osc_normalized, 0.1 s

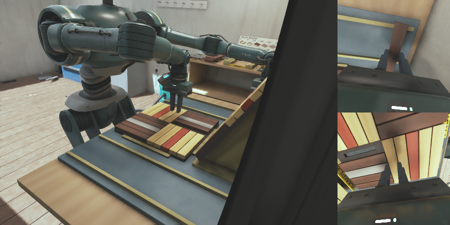R 321 64 73, 0 0 -100, -100 1 0, 19. L 616 269 85, 0 -1 -100, 100 -8 0, 27. Base. Camera 706 -634 436, -46 77 -43, 84 54 6

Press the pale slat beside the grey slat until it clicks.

[-0.005, -0.117, 0.026, 0.000, 0.000, 0.000, 0.01, -0.120, -0.005, 0.016, 0.001, -0.003, -0.116, 0.65, 0.000, 0.000, 0.000]
